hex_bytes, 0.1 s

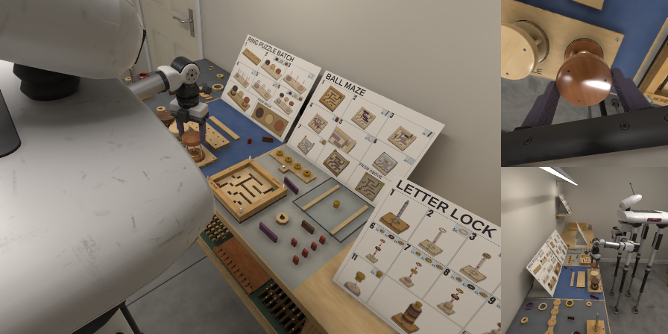R -169 590 821, 0 100 0, 92 0 -39, 69. Base. Camera 696, 3 66 75, 100 -4 0

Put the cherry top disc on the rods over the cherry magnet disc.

8057FF8207FF81D7FF79E800800800
